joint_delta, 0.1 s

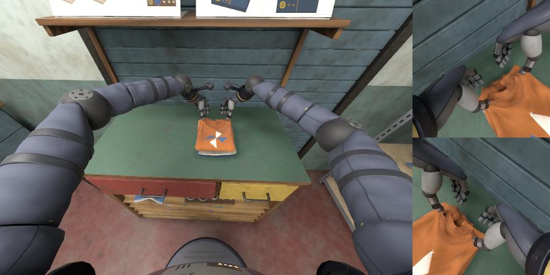R joints 80 25 -77 61 81 -59 24, 703 -101 890, -17 22 -96, 96 28 -10, 42, tips 15 18 124, 21 75 125, 4 75 125, -13 75 121, -28 78 109. L joints 94 12 -108 55 100 -45 34, 703 5 891, -17 -23 -96, -96 26 11, 41, tips 15 -19 125, 21 -75 125, 4 -75 126, -13 -75 121, -27 -78 109. Torso joints 621. Base. Head 0 47. Camera 130 0 1333, 68 0 -73, 0 -100 0

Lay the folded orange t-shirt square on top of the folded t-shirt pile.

R501493497491483513497501t500500500i500500500m500500500r500500500l500500500 L496494500487489512490499t500499500i500501500m500501500r500500500l500500500 B500500500
